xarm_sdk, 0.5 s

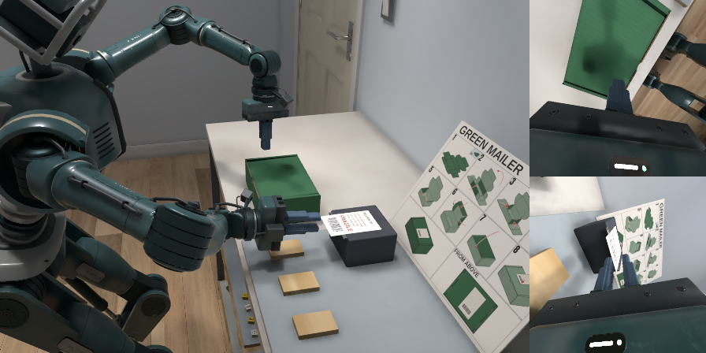R 548 -208 882, 99 0 -12, 12 0 99, 17. L 507 91 931, -2 -11 -99, -98 -20 4, 0. Base. Camera 267 -1030 1479, 18 85 -49, 98 -21 0
right.set_servo_cartesian([547.7, -207.7, 881.9, 96.7, 0.1, 90.0])
right.set_gripper_position(133)
left.set_servo_cartesian([507.5, 90.7, 931.4, 177.5, -6.2, -78.3])
left.set_gripper_position(0)
base.move(0.0, 0.0, 0.0)

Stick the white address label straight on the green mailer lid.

right.set_servo_cartesian([573.7, -208.1, 875.2, 96.7, 0.1, 90.0])
left.set_servo_cartesian([507.5, 90.7, 931.2, 177.5, -6.2, -78.3])
base.move(0.1, -0.1, 0.0)
